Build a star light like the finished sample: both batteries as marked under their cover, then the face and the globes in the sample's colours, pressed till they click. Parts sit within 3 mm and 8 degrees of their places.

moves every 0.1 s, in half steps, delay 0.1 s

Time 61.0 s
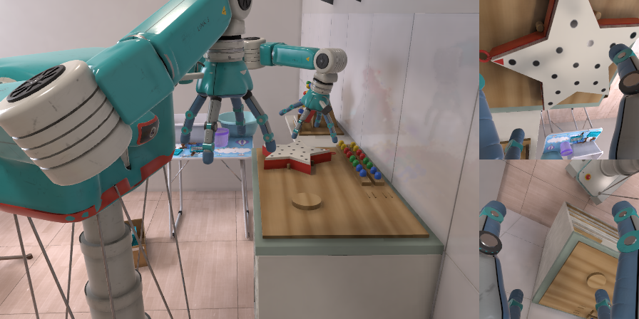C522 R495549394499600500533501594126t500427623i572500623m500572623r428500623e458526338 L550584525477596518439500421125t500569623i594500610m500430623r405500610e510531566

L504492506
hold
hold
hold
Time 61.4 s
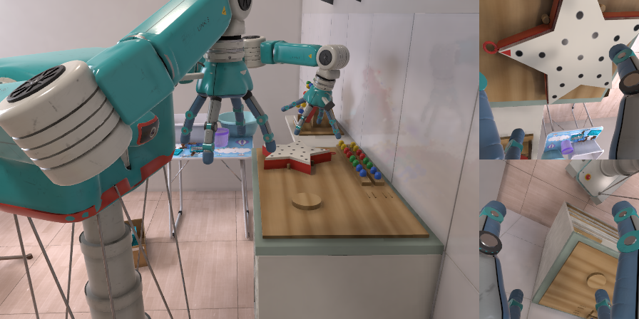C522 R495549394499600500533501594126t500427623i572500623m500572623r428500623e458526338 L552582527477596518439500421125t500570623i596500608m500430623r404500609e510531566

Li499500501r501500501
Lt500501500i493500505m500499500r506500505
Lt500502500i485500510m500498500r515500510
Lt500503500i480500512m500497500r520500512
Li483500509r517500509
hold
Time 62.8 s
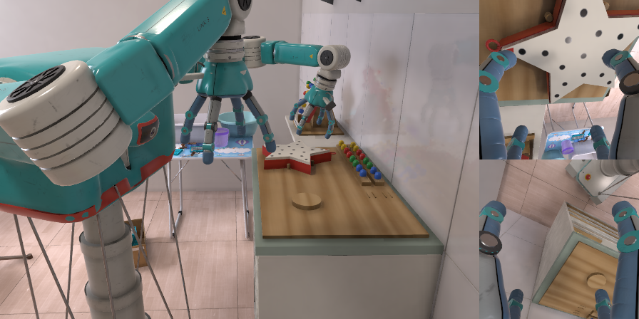C522 R495549394499600500533501594126t500427623i572500623m500572623r428500623e458526338 L554582528477596518439500421110t500562624i560500624m500438624r439500624e510531566

L545508535492506489500t500495500i489500500m500511500r511500500
L552510543486510482500t500494500i488500500m500512500r512500500
L558510550480514477500t500493500i488500500m500512500r512500500
L558512550478516476500t500492500i488500500m500512500r512500500
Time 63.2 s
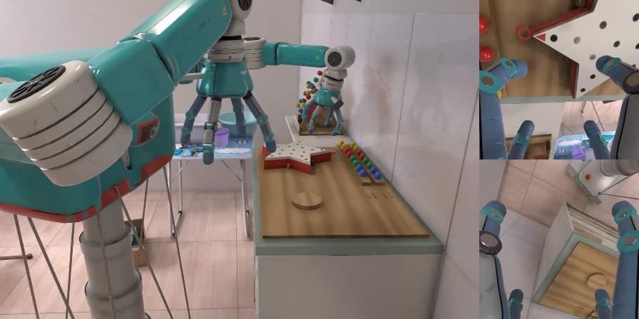C522 R495549394499600500533501594126t500427623i572500623m500572623r428500623e458526338 L563584535484598513436500423090t500555623i548500623m500451623r452500623e510532567

L556512550482514478500t500491500i488500500m500512500r512500500
L551514542487510485500t500491500i488500500m500512500r512500500
L545516535t500491500i488500500m500512500r512500500
L536520526497502496500t500488500i488500500m500512500r512500500
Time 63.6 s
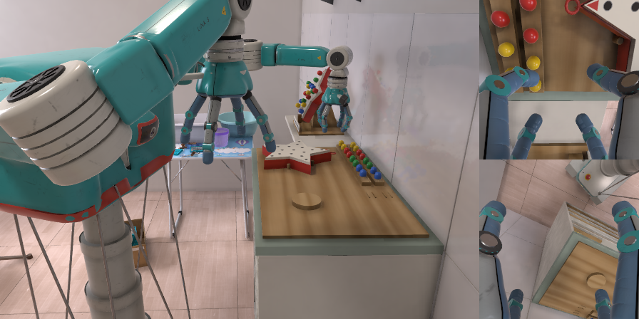C522 R495549394499600500533501594126t500427623i572500623m500572623r428500623e458526338 L575587544498600502429500429068t500545623i536500623m500464623r464500623e508534569

L524520519t500488500i489500500m500512500r512500500
L514516513t500488500i494500500m500505500r505500500
L505510507t500488500i495500500m500505500r505500500
L501506503t500498499i495500498m500505498r505500498
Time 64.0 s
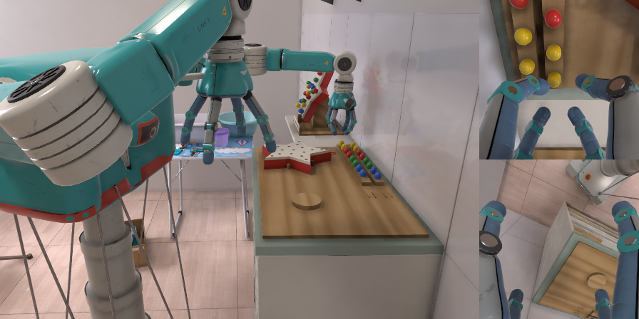C522 R495549394499600500533501594126t500427623i572500623m500572623r428500623e458526338 L582592549500600499428500430040t500531623i522500623m500477623r477500623e511537565

Lt500492496i485500493m500516493r516500493
Lt500496500i499500500m500501500r501500500
Lt500492498i492500497m500508497r508500497
Lt500487494i485500491m500515491r515500491
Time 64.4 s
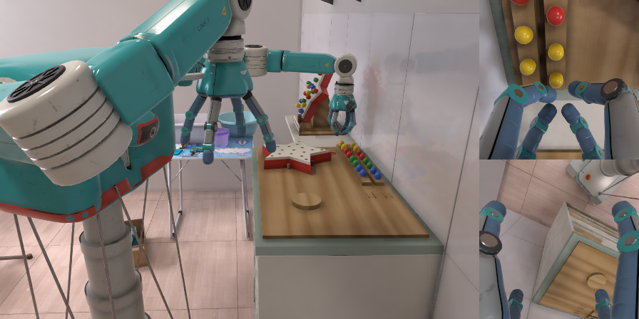C522 R495549394499600500533501594126t500427623i572500623m500572623r428500623e458526338 L583594550500600500428500430021t500522621i513500620m500487620r487500620e511537565

L498502499t500502501i504500502m500497502r497500502
L499508497t500504504i511500505m500489505r489500505
L500518496m500489505
L503528495
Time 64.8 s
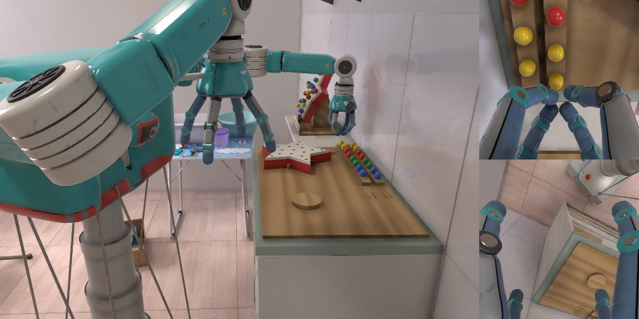C522 R495549394499600500533501594126t500427623i572500623m500572623r428500623e458526338 L583595549500600500428500430017t500518622i513500621m500487621r487500621e511538565

L503530495
L500522496
L499510497
hold
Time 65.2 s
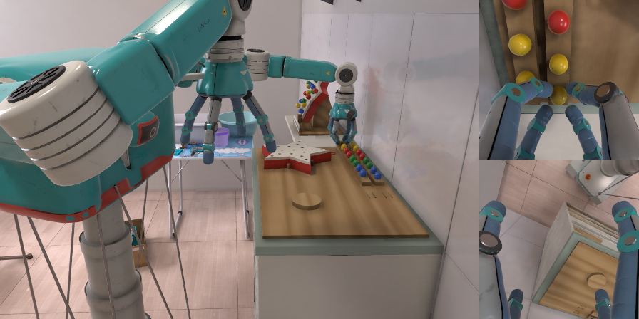C522 R495549394499600500533501594126t500427623i572500623m500572623r428500623e458526338 L583600548500600500428500430024t500519624i519500623m500481623r481500623e512541563

hold
hold
L498498499t500494499i495500500m500505500r505500500
L498500499
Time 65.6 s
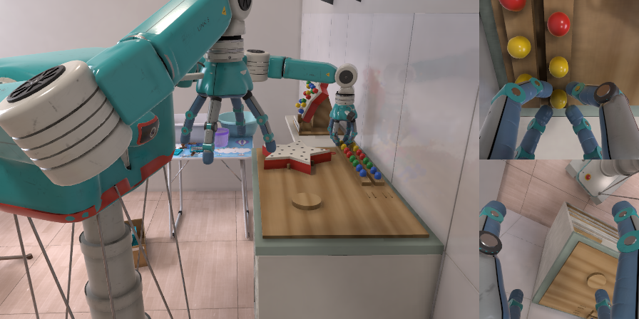C522 R495549394499600500533501594126t500427623i572500623m500572623r428500623e458526338 L583601548500600500428500430024t500519624i519500623m500481623r481500623e512541563

Lt500494500i495500500m500505500r505500500
L499498502t500496500i495500500m500505500r505500500
Lt500501500i495500500m500501500r503500500
Lt500495497i493500496m500508496r507500496
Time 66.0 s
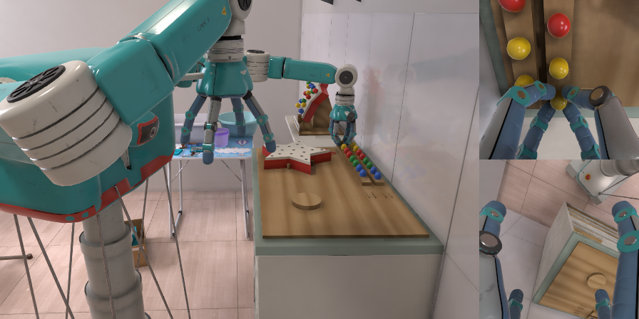C522 R495549394499600500533501594126t500427623i572500623m500572623r428500623e458526338 L583602548500600500428500430015t500513624i514500624m500485624r485500624e512541563

L497488501t500490494i486500491m500515491r514500491
L497476501t500486492i481500487m500520487r520500487
L495454497i481500489m500519489r519500489
L486438491i482500489
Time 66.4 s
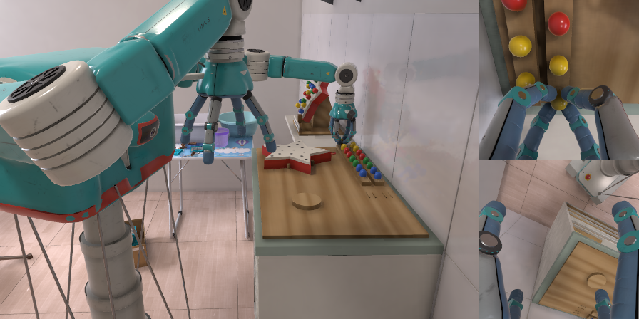C522 R495549394499600500533501594126t500427623i572500623m500572623r428500623e458526338 L583600548500600500428500430012t500512622i513500623m500487623r487500623e512540563

L461434479
L435444464
L417464455
L412482448
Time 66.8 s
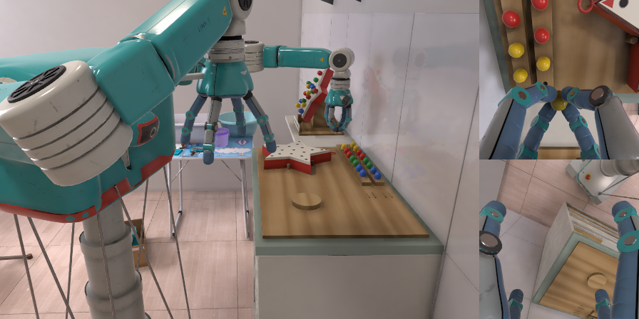C522 R495549394499600500533501594126t500427623i572500623m500572623r428500623e458526338 L576587543501600500428500430012t500512622i512500622m500487622r487500622e507534570

L408494446
L408498446
L414500449
L423500453499500502500
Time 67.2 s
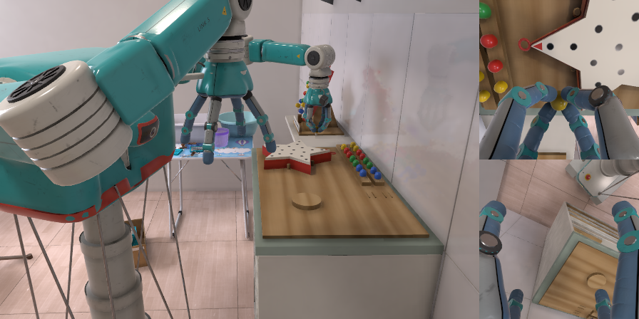C522 R495549394499600500533501594126t500427623i572500623m500572623r428500623e458526338 L559586534501600500428501430012t500512622i512500622m500487622r487500622e500530578

L436502462
L450506471
L467508482
L482508491
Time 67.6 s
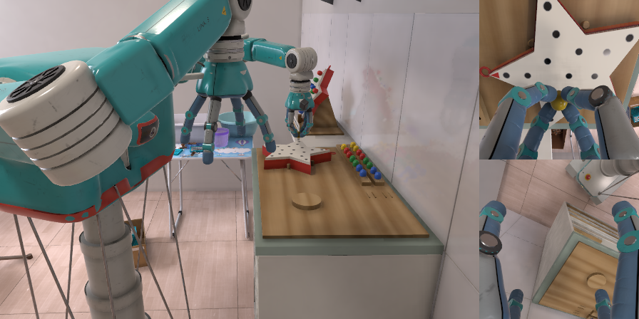C522 R495549394499600500533501594126t500427623i572500623m500572623r428500623e458526338 L544586524501600500428500430012t500512622i512500622m500487622r487500622e497528580

L493504496
hold
hold
L497496501
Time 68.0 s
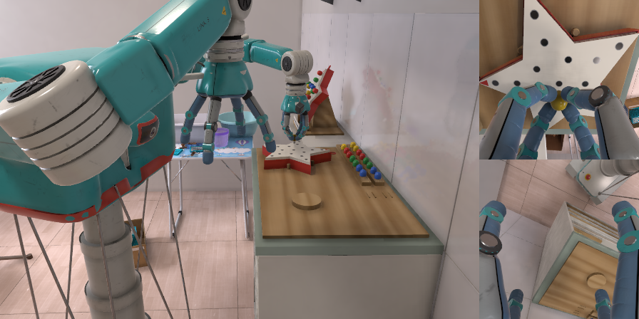C522 R495549394499600500533501594126t500427623i572500623m500572623r428500623e458526338 L541588522500600500428500430012t500512622i512500622m500487622r487500622e497529581

L497498501
L499508502
L499520502
L499526502
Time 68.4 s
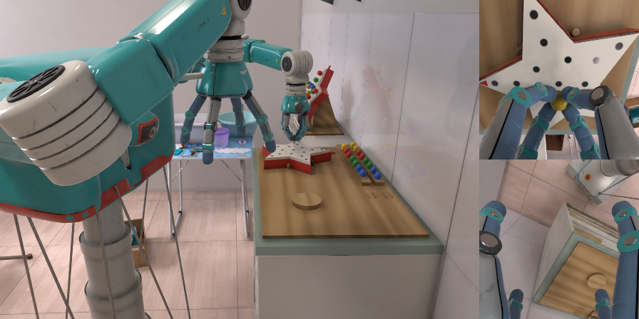C522 R495549394499600500533501594126t500427623i572500623m500572623r428500623e458526338 L541589522500600500428500430012t500512622i512500622m500487622r487500622e497529581

L499528502
L500522500
L498514499
L497506501
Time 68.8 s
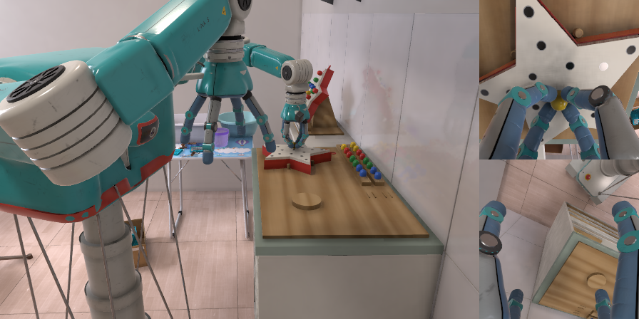C522 R495549394499600500533501594126t500427623i572500623m500572623r428500623e458526338 L541595523500600500428500430012t500512622i512500622m500487622r487500622e497532581

hold
hold
Lt500494497i491501496m500510496r510501496
L500498500t500499500i499500500m500501500r501500500
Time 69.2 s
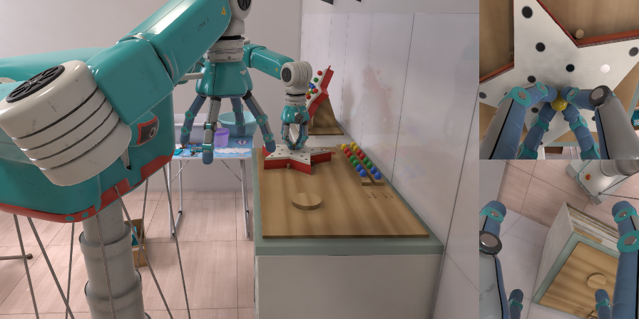C522 R495549394499600500533501594126t500427623i572500623m500572623r428500623e458526338 L541596523500600500428500430012t500512622i512500622m500487622r487500622e497532581

Lt500502500i501500500m500499500r499500500
L500496500t500503500i502500500m500498500r498500500
L499488502t500503499i504500499m500497499r497500499
L504476502e502488496
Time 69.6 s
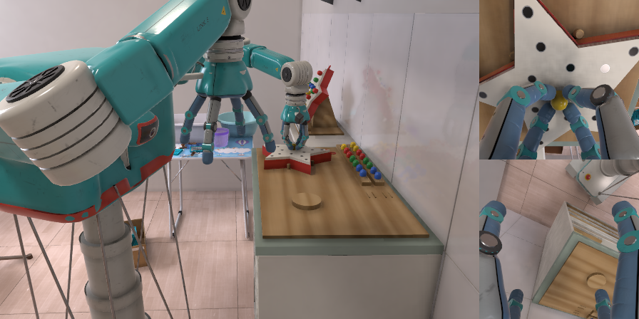C522 R495549394499600500533501594126t500427623i572500623m500572623r428500623e458526338 L541596523500600500428500430016t500515623i514500623m500485623r485500623e497532581

L527468504t500502500i503500500e510486489
L555466511t500502501m500498501r498500501e520498481
L582476515t500502501i502500501e533508469
L600488518e543520458
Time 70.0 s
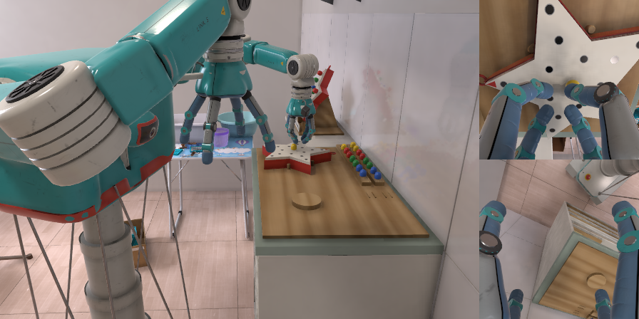C522 R495549394499600500533501594126t500427623i572500623m500572623r428500623e458526338 L547590524500600500428500430021t500517622i517500622m500483622r483500622e499530579

L608496520t500501500m500499500r499500500e547524449
L608500520
L601512520
L588526516
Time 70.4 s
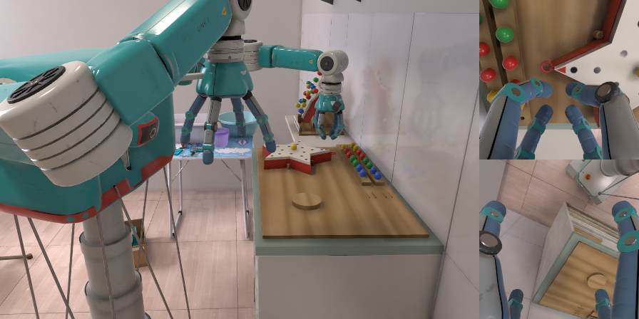C522 R495549394499600500533501594126t500427623i572500623m500572623r428500623e458526338 L567589527500600499428499430024t500519623i519500623m500481623r481500623e509534568

L557542510
L526550506
L507540504
L501524503
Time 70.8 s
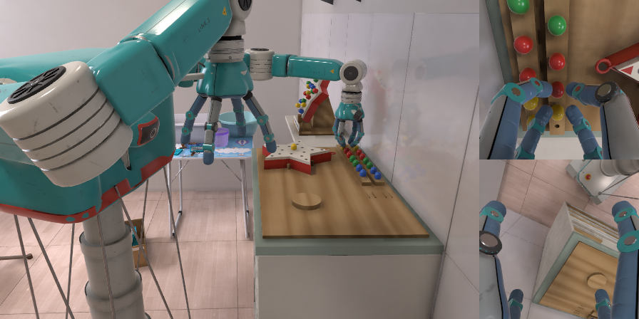C522 R495549394499600500533501594126t500427623i572500623m500572623r428500623e458526338 L583597530499600500428499430024t500519623i519500623m500481623r481500623e515540557

L499510502
hold
hold
L497496501
